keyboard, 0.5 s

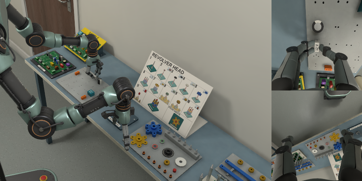R 0 1002 929, 0 100 0, -30 0 95, 126, tips 0 -75 146, 12 74 147, -12 74 147. L -182 1213 1591, 3 100 2, -73 4 -68, 9, tips 0 13 146, 12 -12 147, -12 -12 147. Base. Camera 1245, 4 64 77, 100 -6 0

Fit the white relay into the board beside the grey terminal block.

L> a79 r37 w42 q21 x9
